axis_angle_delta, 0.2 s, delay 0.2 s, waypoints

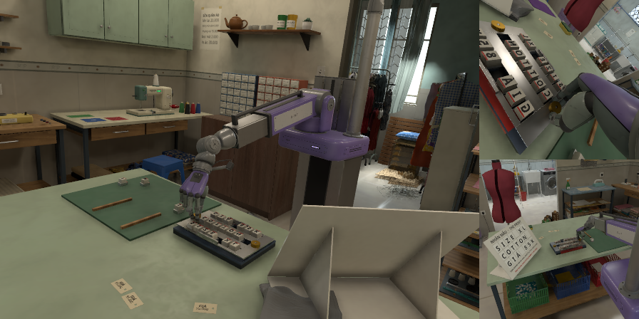R 744 79 48, 0 0 -100, 87 50 0, 20, tips 15 30 122, 23 64 123, 6 64 122, -9 32 79, -18 32 70. Base. Camera 1354 862 518, -68 -68 -27, -72 69 8

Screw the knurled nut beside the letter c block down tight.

position: 0.0 0.0 -0.2; rotation: 0.01 0.01 -1.00 33.1; gripper: 0.2; thumb: 0.3 2.2 -0.9; index: -0.2 -1.4 -0.3; middle: -0.1 -0.9 -0.4; ring: 0.1 -0.2 -0.7; little: 0.2 -0.1 -0.7
